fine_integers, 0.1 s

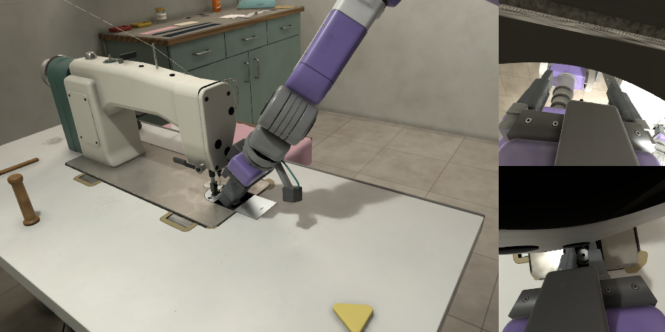R 8 -684 8, 0 -58 -82, -100 -1 0, 23. L 423 -76 254, 0 0 -100, 0 -100 0, 94. Camera 479 -249 403, -68 -56 -46, -61 79 -6
770,-68415,795,18756,-18658,5958,2325,42267,-7561,25436,31412,-1,0,9400

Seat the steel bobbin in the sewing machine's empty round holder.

757,-68423,609,18777,-18683,5949,3126,42274,-7605,25440,31416,0,0,9400
